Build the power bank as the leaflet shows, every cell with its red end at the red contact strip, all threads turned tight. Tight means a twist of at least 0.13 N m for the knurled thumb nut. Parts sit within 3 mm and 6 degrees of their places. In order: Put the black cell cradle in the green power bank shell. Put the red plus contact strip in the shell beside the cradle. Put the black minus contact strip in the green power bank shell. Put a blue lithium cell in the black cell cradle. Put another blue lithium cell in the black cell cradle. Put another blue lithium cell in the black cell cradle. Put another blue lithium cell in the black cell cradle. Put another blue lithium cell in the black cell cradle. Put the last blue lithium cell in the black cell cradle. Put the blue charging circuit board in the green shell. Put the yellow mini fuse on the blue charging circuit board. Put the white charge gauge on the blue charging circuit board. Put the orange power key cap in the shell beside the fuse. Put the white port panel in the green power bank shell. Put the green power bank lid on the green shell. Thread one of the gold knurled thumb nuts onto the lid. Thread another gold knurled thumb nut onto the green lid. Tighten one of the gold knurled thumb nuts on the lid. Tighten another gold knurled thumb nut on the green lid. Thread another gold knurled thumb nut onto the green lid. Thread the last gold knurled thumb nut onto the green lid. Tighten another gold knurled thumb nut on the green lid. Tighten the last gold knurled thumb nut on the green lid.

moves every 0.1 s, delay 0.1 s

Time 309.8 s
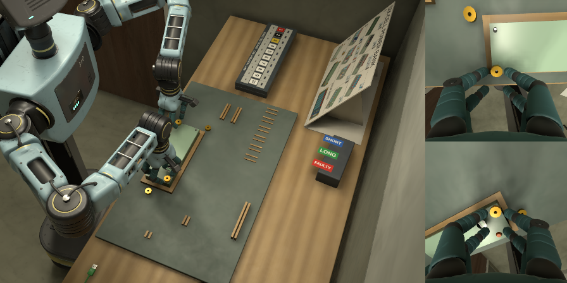C553 R459778437500600500439500420025t518479631i519521631m481520631r481480631e417718373 L464778489500600500477500403025t518521631i519480631m481480631r481520631e467706563

R497499489500429500500e492498494 L501499490500433500500
R499500489500429500500e492497494 L503500490500434500500
R502500490500429500500 L505500492500434499500
R503500490500430500500 L506500493500433499500
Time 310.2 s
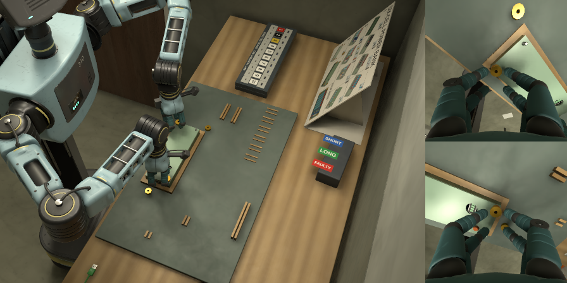C553 R458778433500600500534500406025t518479631i519521631m481520631r481480631e414717371 L465778485500600500565500424025t518521631i519480631m481480631r481520631e468705559

R506499492500430500500 L508499495500433500500
R507499493500429500500 L509499496500433500500e501496494
R509499496500429500500 L510500499500433500500e500495496
R510500498500429500500 L510500501500433500500e499494498
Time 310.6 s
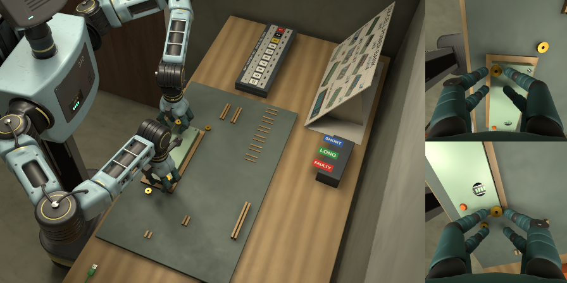C553 R460778430500600500590500456025t518479631i519521631m481520631r481480631e413717370 L468778484500600500599500487025t518521631i519480631m481480631r481520631e468703557

R510501500500429500500 L509500503500433500500
R510502502500433500500 L509499505500434500500
R506502502500453500500 L507501507500434500500
L506502509500437499500
